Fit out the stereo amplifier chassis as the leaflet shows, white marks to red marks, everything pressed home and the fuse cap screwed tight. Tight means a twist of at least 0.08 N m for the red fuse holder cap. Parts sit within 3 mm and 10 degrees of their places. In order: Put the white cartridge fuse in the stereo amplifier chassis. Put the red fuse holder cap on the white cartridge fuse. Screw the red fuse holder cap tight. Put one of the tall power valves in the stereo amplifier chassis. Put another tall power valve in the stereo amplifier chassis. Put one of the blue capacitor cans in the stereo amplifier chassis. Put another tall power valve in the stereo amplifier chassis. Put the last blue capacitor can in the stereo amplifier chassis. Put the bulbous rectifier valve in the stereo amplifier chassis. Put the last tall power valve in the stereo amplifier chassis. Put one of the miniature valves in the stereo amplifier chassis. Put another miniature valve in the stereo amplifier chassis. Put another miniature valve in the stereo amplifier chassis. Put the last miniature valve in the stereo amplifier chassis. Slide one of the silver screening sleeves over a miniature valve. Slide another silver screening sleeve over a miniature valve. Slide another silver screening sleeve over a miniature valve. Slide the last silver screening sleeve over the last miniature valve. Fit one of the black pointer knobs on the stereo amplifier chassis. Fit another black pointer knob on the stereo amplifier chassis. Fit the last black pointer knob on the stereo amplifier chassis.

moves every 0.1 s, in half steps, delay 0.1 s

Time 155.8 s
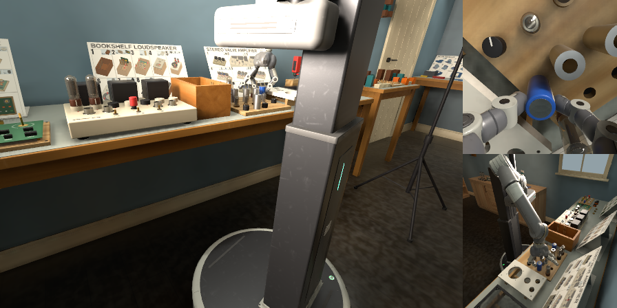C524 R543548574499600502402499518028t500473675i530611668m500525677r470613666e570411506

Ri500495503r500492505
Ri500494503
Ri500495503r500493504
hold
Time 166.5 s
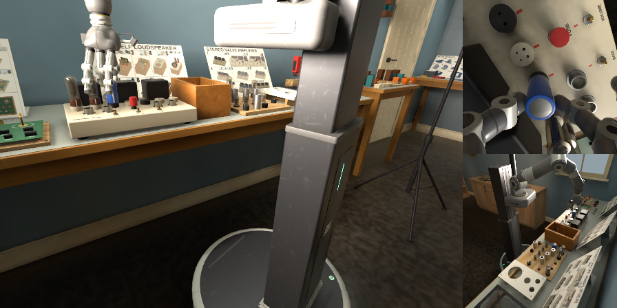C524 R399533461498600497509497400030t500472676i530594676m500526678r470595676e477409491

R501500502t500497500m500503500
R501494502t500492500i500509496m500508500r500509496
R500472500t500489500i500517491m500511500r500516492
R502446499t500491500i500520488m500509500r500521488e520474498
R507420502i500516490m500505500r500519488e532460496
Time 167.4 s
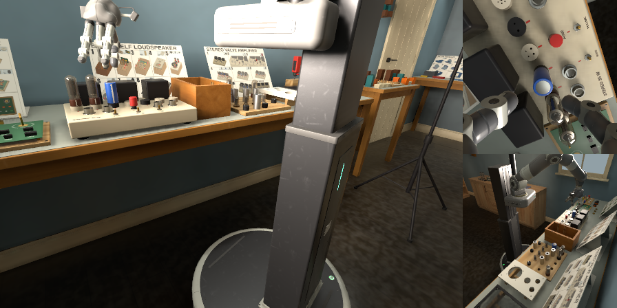C524 R403514464498600498509498400054t500460676i530621660m500538678r470620661e488398491

R573502577i500502498
R573506577e572490527
R573506577e571494524
R575508577e569494518
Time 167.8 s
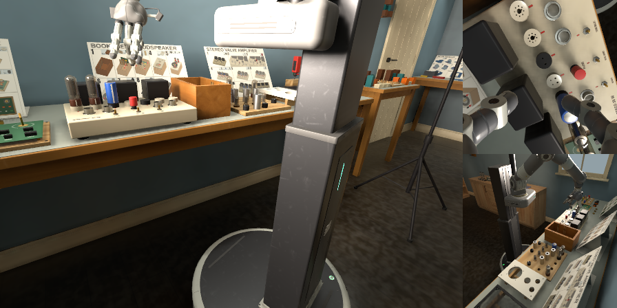C524 R418513481497600497509498400055t500460676i530624657m500538678r470624657e504393496

R573506575e568494514
R571504576
R573506575
R573506577
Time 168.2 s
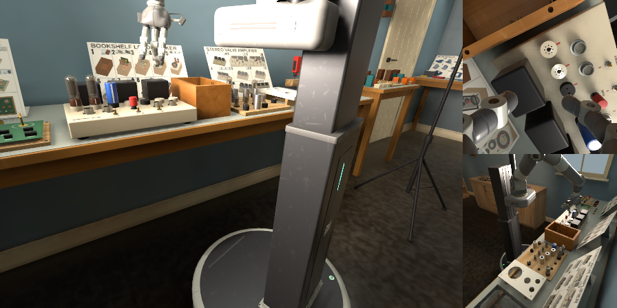C524 R434514498497600497509497400055t500460676i530625657m500538678r470625657e519392500

R573506577
R573506575e561506508
R573506575
R573506577
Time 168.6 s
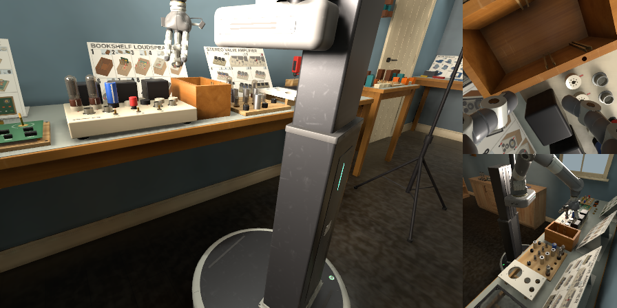C524 R448515513498600497509497400055t500460676i530625657m500538678r470625657e532392501

R573506575500498500500
R573506575502494499500
R573504577502490499500e546514506
R573506575504482499500e546518506
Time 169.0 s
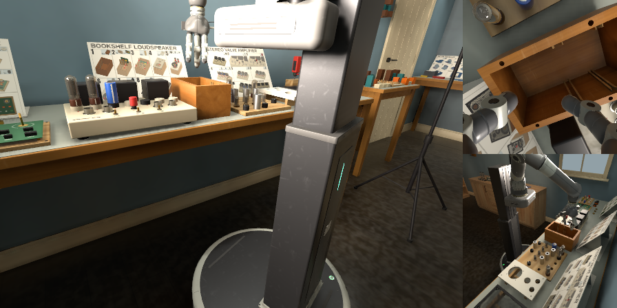C524 R466517533497600497511498401055t500460676i530625657m500538678r470625657e544394502

R571506576504476499500
R563504566504470499500
R554508558506466498500
R544530545506470498500
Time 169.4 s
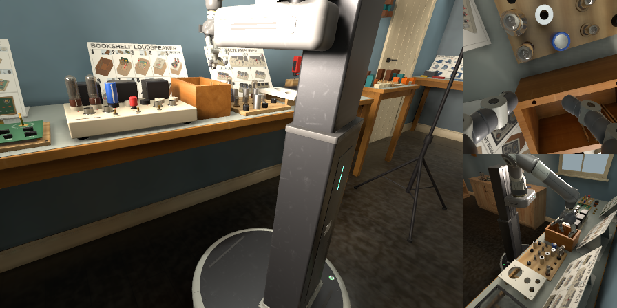C524 R481518549498600499529499404055t500460676i530625657m500538678r470625657e553398503

R532554534504476499500
R517560520504484499500e505538523
R504552507
R500530500
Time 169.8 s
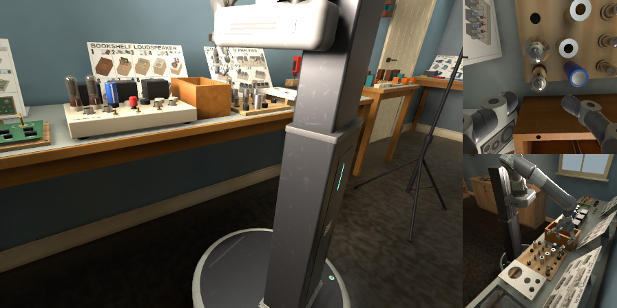C524 R488528557499600501547502412055t500460676i530625657m500538678r470625657e556405507

hold
hold
hold
R498516501t500504500m500496500
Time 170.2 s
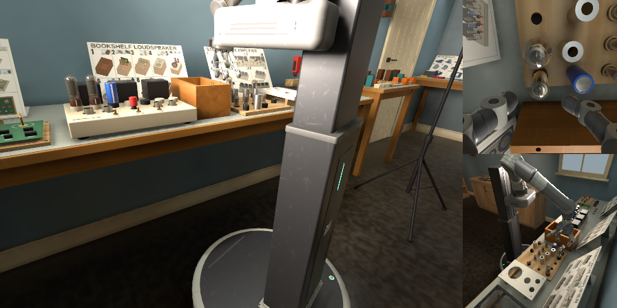C524 R488531557499600502547502412055t500460676i530625657m500538678r470625657e556406509

R496532501t500505500m500495500
R498540501
R498538501t500505500m500495500
R500530500t500505500m500495500
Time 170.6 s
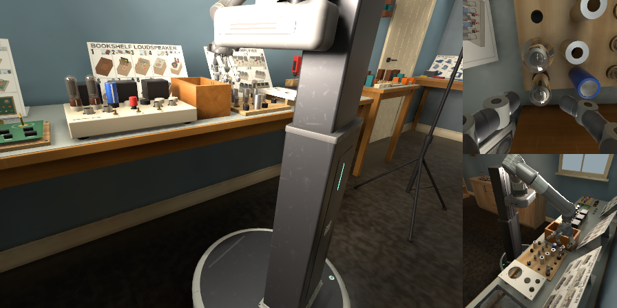C524 R488537557499600502547502412047t500463676i530625657m500534678r470625657e555410511

R500518500t500505500m500495500
R500508500t500505500m500495500
Rt500505500m500495500
Rt500505500m500495500
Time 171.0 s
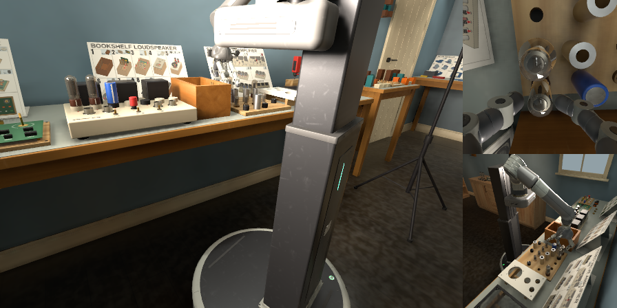C524 R488542557499600502547502412037t500469676i530625657m500529678r470625657e554412512

R499500498t500505500m500495500
Rt500504500m500495500
Rt500500501m500499500
R500496500t500508497i500497503m500487495r500497503
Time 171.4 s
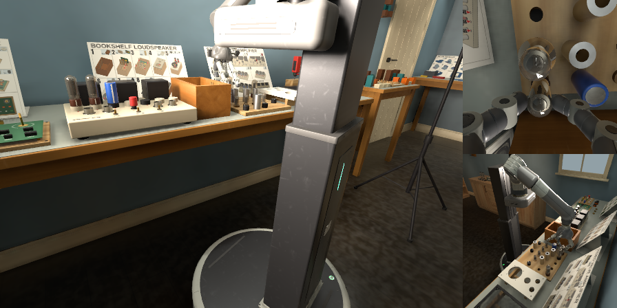C524 R488542557499600502547502412028t500473676i530625657m500524678r470625657e554412512

R500490500t500517494i500493506m500474489r500493506
R500472500t500524490m500465483r500493506
R500450500i500492506m500467485r500492506e510476484
R501422497t500523491i500492506m500466484r500492506e515460474
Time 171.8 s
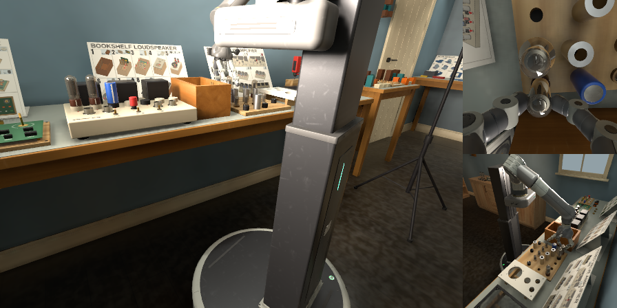C524 R488539557499600502547502412024t500475675i530619662m500522677r470620661e554410511

R503402497i500492506r500492506e512448465
R501390497i500492505r500492505e508444460
R498392494i500492505r500492505e506446458
R484402478498504501500i500492505r500492505e497446459
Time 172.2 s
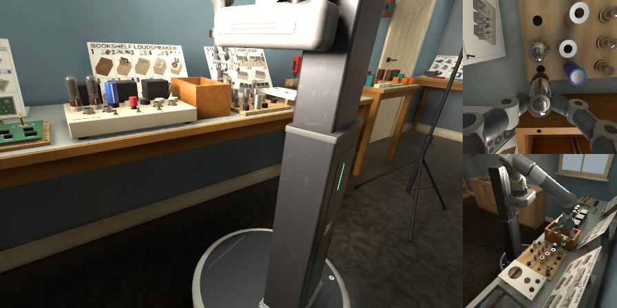C524 R488519557499600502547503412024t500475675i530611668m500522677r470611668e557400504

R469418455498510501500i500492505r500492505e490448461
R453442433497514499500i500492504r500493504e480454464
R444464417499514498500e473460469
R440476410500516500500
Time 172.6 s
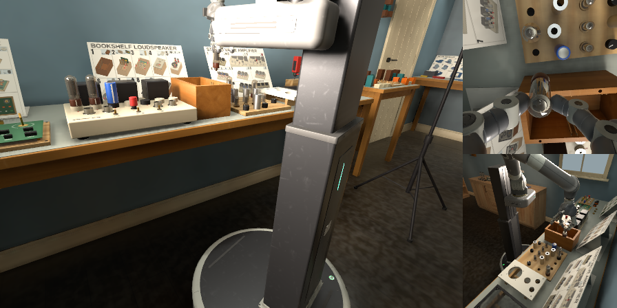C524 R482501547499600502541502409024t500475675i530601674m500522677r470601674e555388495

R440476410498516501500i500496502r500498501
R440476410498516501500
R438478413498516501500
R438478413498516501500e467478477
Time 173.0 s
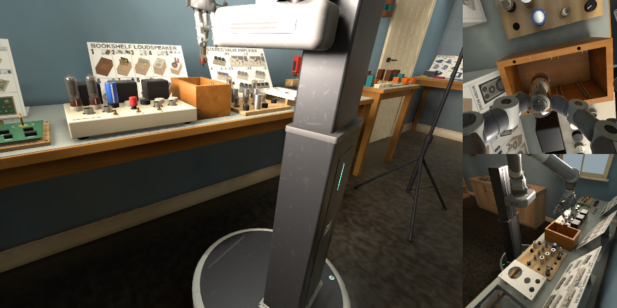C524 R469496527499600502529502404024t500475675i530596676m500522677r470599675e548380488

R440476412498516501500e467480477
R440476410498516501500e465478476
R440478412498516501500e461480477
R441494414498516501500e458488486
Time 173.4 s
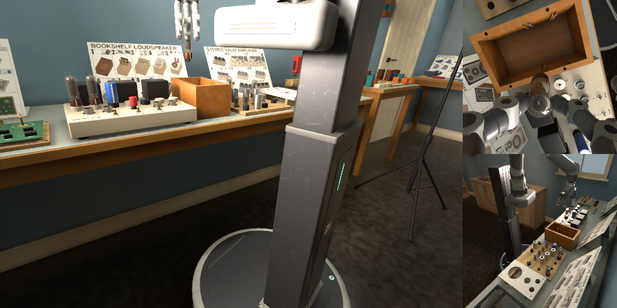C524 R456491508499600502517502401024t500475675i530595677m500522677r470598675e540375482

R446514423498514501500e453498498
R466554452e455514523
R486592483501502502500e458532545
R496610499e461544555
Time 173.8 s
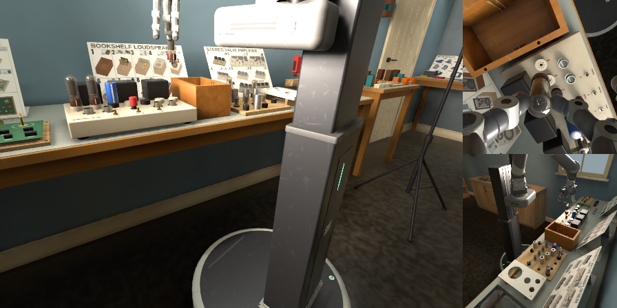C524 R445495492500600502507502400024t500475675i530595677m500522677r470598675e529374481

R499606503
R501586502
R503562501
R503534503
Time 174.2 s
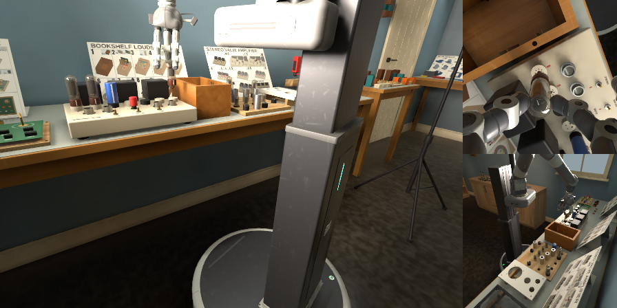C524 R444517491499600502506502400024t500475675i530595677m500522677r470598675e520384492

hold
hold
R500498500
R500500500
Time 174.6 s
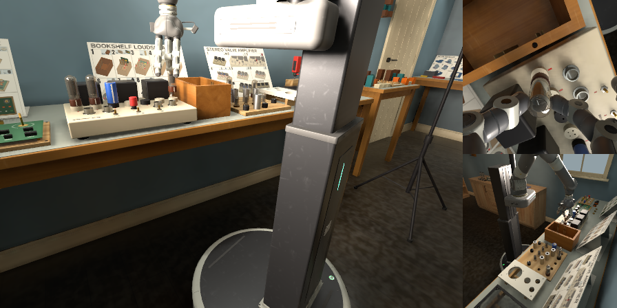C524 R445521492499600502507502400024t500475675i530595677m500522677r470598675e518385494

R499504503502496499500
R497508503503492497500
R496510501
R498512501
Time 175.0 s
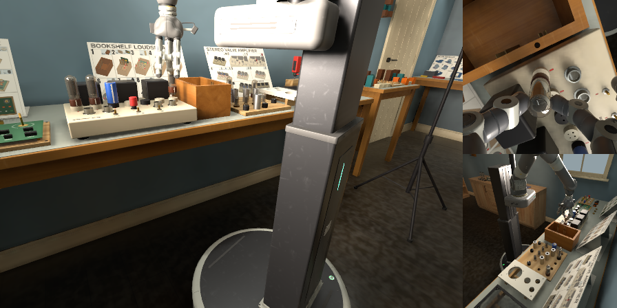C524 R444522492500600503510503401024t500475675i530595677m500522677r470598675e517386494

R501510502
R500508500
R500510500
R500512500
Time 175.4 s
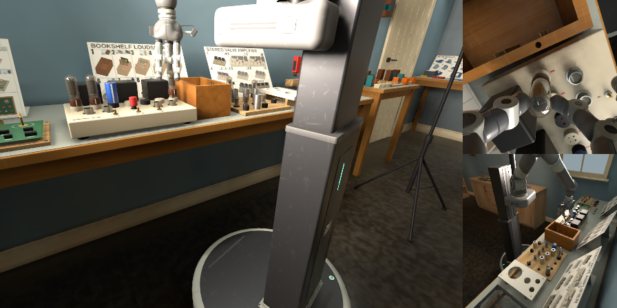C524 R444524492500600503510503401024t500475675i530595677m500522677r470598675e515387495

hold
R500506500
hold
hold
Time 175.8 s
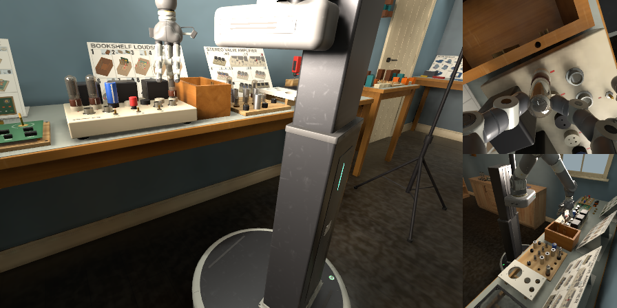C524 R444526492500600503510503401024t500475675i530595677m500522677r470598675e515388495

R501510502
R501518502
R501524502
R503528501500500500500
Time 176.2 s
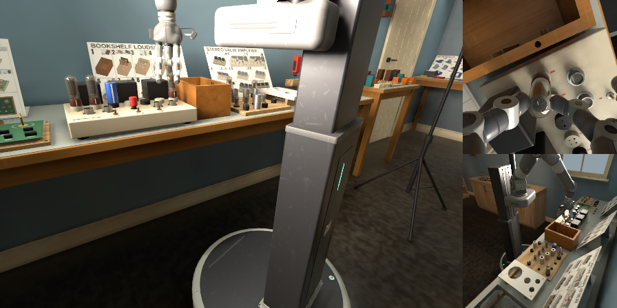C524 R444527492500600503510503401024t500475675i530595677m500522677r470598675e514388495

hold
hold
R500510500
R500502500
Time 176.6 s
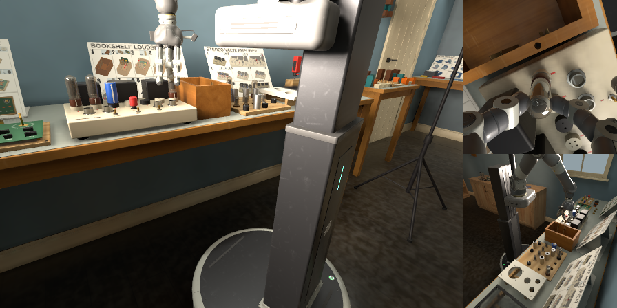C524 R444528492499600503510503401023t500475675i530595677m500522676r470598675e513389496

R500498500
R500496500
R500494500
hold
hold
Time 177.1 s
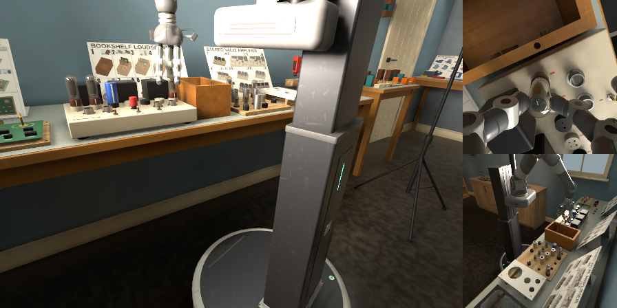C524 R444528492500600503510503401024t500475675i530595677m500522676r470598675e514389496

R498498501t500512496m500482494
R498500501t500501500m500499500
Rt500498500m500501500
Rt500497500m500502500
R500500500t500496500m500503500
R500494500t500492500i500509496m500508500r500508496
R502470499t500486500i500517491m500516501r500515491
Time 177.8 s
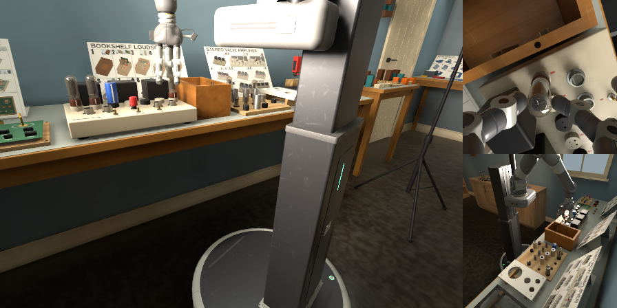C524 R444528492500600503510503401030t500471676i530595677m500525677r470598675e514389495

R502444499t500488500i500518489m500513501r500516490e530474482
R504420499i500514490r500513491
R506406500i500512491r500512491
R523410505500498500500i500512491r500510492
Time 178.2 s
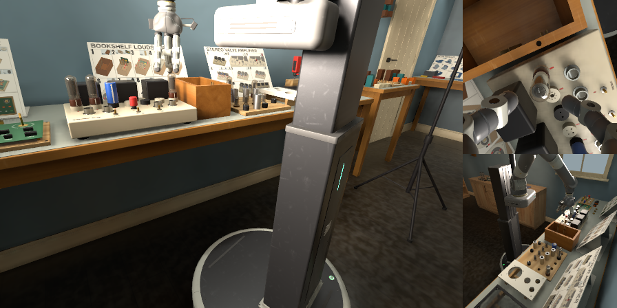C524 R444516492499600504510504401056t500459676i530612667m500538678r470614666e520383491

R546428513497494499500i500509493m500501500r500507494
R573470525497490499500r500504496e568480476
R589512536499488498500e567494491
R592530546499488498500i500502498r500503497
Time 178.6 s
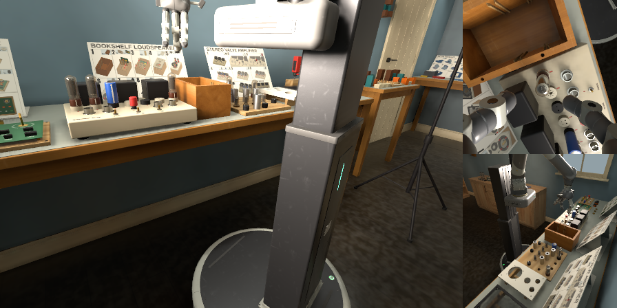C524 R454501495499600504515504401058t500458676i530623659m500539678r470622659e533374482

R589532549497488499500r500505496
R587532556500486500500i500504496
R583532564500486500500r500503497
R575530570499488498500
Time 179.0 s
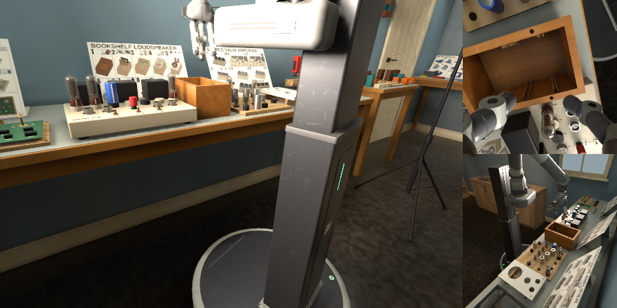C524 R473508507499600503525503403058t500458676i530622660m500540678r470624658e546376482

R567530577499488498500i500504496
R562530581500488500500e541536531
R557530585500488500500e538540532
R551532587502490499500i500503497e528544535
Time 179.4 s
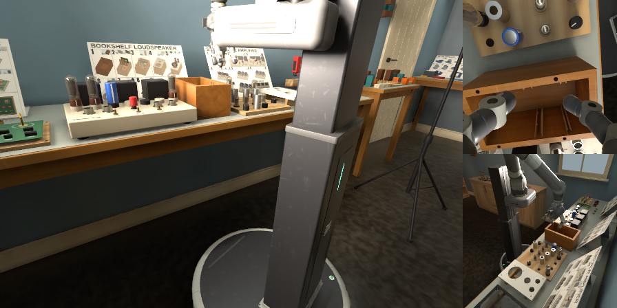C524 R488515523499600502535502406058t500458676i530622659m500540678r470625657e557382488

R541542583502490499500
R528564560
R515584535502496499500i500503497
R505578515
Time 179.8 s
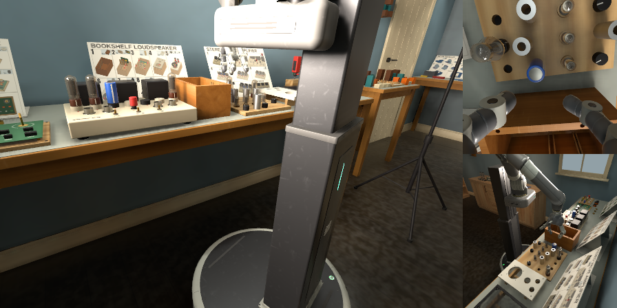C524 R498525540498600501541502409058t500458676i530621660m500540678r470625657e562393497

R499558503502500499500
R497530499i500503497
hold
hold
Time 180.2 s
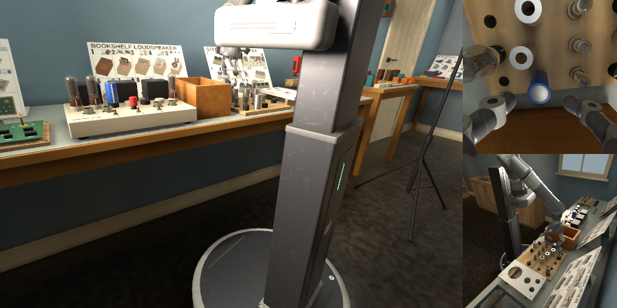C524 R498538542499600501542502409058t500458676i530620661m500540678r470625657e560401504

Ri500503497
hold
Ri500503497
R500510500t500502500i500506495m500497500
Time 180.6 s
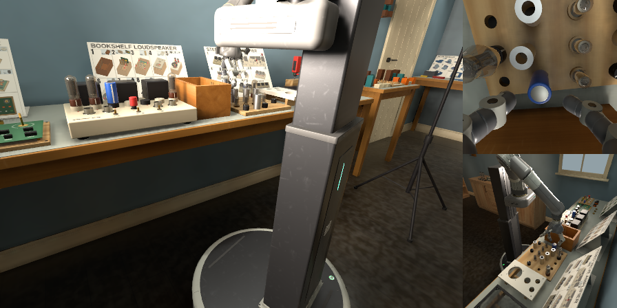C524 R498538542499600502542502409058t500458676i530619662m500540678r470625657e560401504

R498528501t500509499i500504497m500487498r500496504e499524517
R497540503t500503499i500506495m500495499r500500501
R498542501t500511498i500500499m500485497r500495504
R500530500t500498500i500502498m500505501r500501499
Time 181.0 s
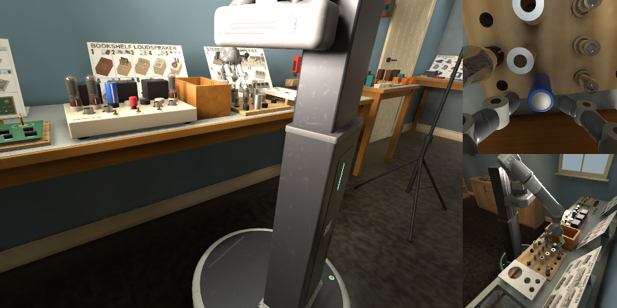C524 R498545543499600502542502409046t500463675i530623659m500532677r470624658e559405506

R500512500i500502498r500503497
Rt500495501m500509502r500505496
Rr500505496
Ri500504496
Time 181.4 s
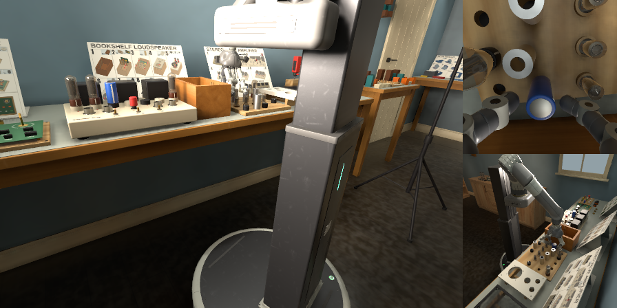C524 R498548543499600502542502409051t500462675i530622660m500536678r470623659e558407508

R499500498t500504500i500503497m500495500
R501502497r500501499
Rt500505500m500495500
Rt500505500m500495500
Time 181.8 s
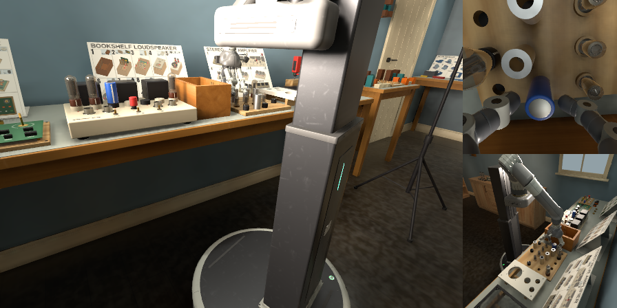C524 R498548542499600502542502409045t500464676i530621660m500533678r470623658e558407508

Rt500505500m500495500
Rt500505500m500495500
Rt500504500m500495500
Rt500504500m500495500
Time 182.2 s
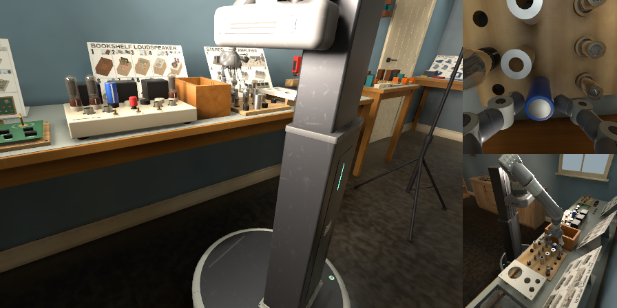C524 R498548542499600502542502409035t500469676i530621660m500527678r470623659e558407508

R500498500t500504500m500499500
R500494500t500503499i500503497m500494498
R500490500t500512496i500500499m500480493r500499501
R500484500t500520493i500496503m500467486r500495504
